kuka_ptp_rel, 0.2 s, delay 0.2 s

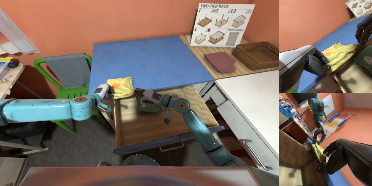R joints 15 18 -26 107 72 -40 -61, 468 -3 810, 39 54 -74, 26 71 65, 49, tips 15 15 125, 21 78 126, 4 79 125. L joints 72 53 -99 127 -2 -66 105, 486 157 810, 29 -21 -93, -96 -4 -28, 0, tips 17 -41 123, 22 -56 125, 4 -53 124. Torso joints 246. Base. Head 0 55. Camera 166 0 1289, 57 0 -82, 0 -100 0

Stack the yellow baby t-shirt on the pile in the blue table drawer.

R: PTP_REL {A1 -0.16, A2 0.01, A3 -0.02, A4 0.18, A5 -0.14, A6 0.04, A7 0.09}
R: GRIP(48.8)
L: PTP_REL {A1 -0.04, A2 0.00, A3 -0.02, A4 0.00, A5 -0.05, A6 -0.01, A7 0.02}
